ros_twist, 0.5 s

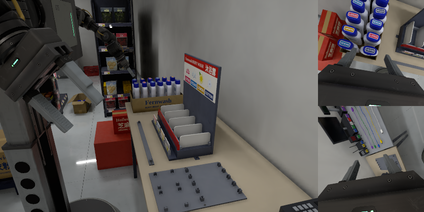R 311 -563 475, 63 -14 -77, -75 16 -64, 70. L 345 553 272, 51 10 -85, 18 -98 0, 82. Base. Camera 417 -879 607, 7 92 -38, 100 -8 -1

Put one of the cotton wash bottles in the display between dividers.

right_twist: {linear: {x: 0.000, y: 0.000, z: 0.000}, angular: {x: 0.00, y: 0.00, z: 0.00}}
right_gripper: {position: 0.070}
left_twist: {linear: {x: 0.000, y: -0.001, z: -0.050}, angular: {x: 0.00, y: 0.00, z: 0.00}}
left_gripper: {position: 0.082}
cmd_vel: {linear: {x: 0.000, y: 0.000}, angular: {z: 0.000}}
